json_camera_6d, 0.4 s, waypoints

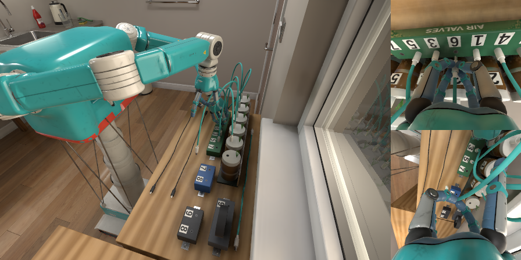R 40 -94 724, 1 74 67, 76 43 -49, 1, tips 0 -6 112, 83 0 119, 0 8 112, -75 0 122. L 133 -40 941, 37 80 47, -33 -36 87, 7, tips 0 9 122, 11 0 123, 0 -12 123, -10 0 122. Base. Camera 672, -4 -75 -66
{"right": {"position": [0.040, -0.094, 0.724], "rotation": [0.650, -0.516, 0.557, 0.759, 0.432, -0.487], "gripper": 0.001, "thumb": [0.000, -0.006, 0.112], "index": [0.083, 0.000, 0.119], "middle": [0.000, 0.008, 0.112], "ring": [-0.075, 0.000, 0.122]}, "left": {"position": [0.133, -0.040, 0.941], "rotation": [-0.870, 0.474, -0.134, -0.331, -0.360, 0.872], "gripper": 0.007, "thumb": [0.000, 0.009, 0.122], "index": [0.011, 0.000, 0.123], "middle": [0.000, -0.012, 0.123], "ring": [-0.010, 0.000, 0.122]}, "base": [0.000, 0.000, 0.000]}

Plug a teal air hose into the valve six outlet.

{"right": {"position": [0.040, -0.095, 0.724], "rotation": [0.650, -0.516, 0.557, 0.760, 0.431, -0.487], "gripper": 0.000, "thumb": [0.000, 0.002, 0.106], "index": [0.085, 0.000, 0.117], "middle": [0.000, -0.005, 0.102], "ring": [-0.075, 0.000, 0.122]}, "left": {"position": [0.133, -0.040, 0.941], "rotation": [-0.870, 0.474, -0.133, -0.329, -0.360, 0.873], "gripper": 0.000, "thumb": [0.000, -0.012, 0.108], "index": [-0.018, 0.000, 0.100], "middle": [0.000, 0.018, 0.100], "ring": [0.018, 0.000, 0.101]}, "base": [0.000, 0.000, 0.000]}
